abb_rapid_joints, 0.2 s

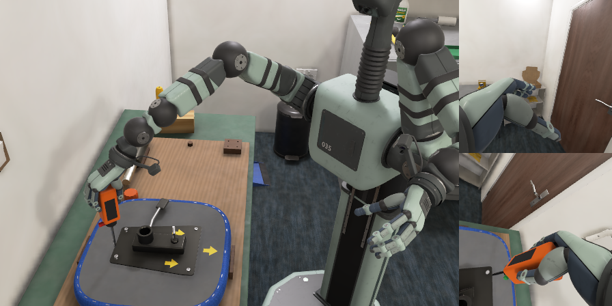R joints 128 4 8 66 12 -20 -11, 707 -219 271, 7 -7 -100, 100 0 7, 36, tips 13 7 105, 17 56 105, 4 56 105, -10 56 102. L joints 170 -18 -66 144 -69 18 31, 435 310 469, 75 -47 -47, -61 -76 -23, 81, tips 13 10 103, 18 -89 104, 3 -89 105, -11 -90 102. Torso joints 761. Base. Camera 944 594 992, -49 -65 -58, -81 59 2
T_ROB_R: MoveAbsJ [128.1,4.2,8.3,66.0,11.8,-19.9,-11.2], vmax, fine, tool0;
T_ROB_R: g_MoveTo 36.1;
T_ROB_R: Set_thumb [12.8,7.2,104.6];
T_ROB_R: Set_index [17.5,55.9,105.5];
T_ROB_R: Set_middle [3.6,55.8,105.3];
T_ROB_R: Set_ring [-10.5,55.9,102.3];
T_ROB_L: MoveAbsJ [170.2,-17.9,-66.3,144.1,-69.0,18.2,30.6], vmax, fine, tool0;
T_ROB_L: g_MoveTo 80.6;
T_ROB_L: Set_thumb [12.6,10.3,103.3];
T_ROB_L: Set_index [17.8,-89.0,104.3];
T_ROB_L: Set_middle [3.3,-89.5,105.3];
T_ROB_L: Set_ring [-10.6,-90.1,102.1];
Set_torso [761.3];
Set_base [0.0,0.0,0.0];

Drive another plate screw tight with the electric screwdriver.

T_ROB_R: MoveAbsJ [127.3,4.2,8.2,65.8,11.9,-19.0,-11.0], vmax, fine, tool0;
T_ROB_R: g_MoveTo 21.3;
T_ROB_R: Set_thumb [11.8,39.1,98.6];
T_ROB_R: Set_index [16.9,36.0,97.5];
T_ROB_R: Set_middle [4.2,42.8,99.3];
T_ROB_R: Set_ring [-10.0,50.5,100.5];
T_ROB_L: MoveAbsJ [170.3,-17.8,-66.3,144.2,-69.1,18.2,30.4], vmax, fine, tool0;
Set_base [-0.1,-0.1,0.0];
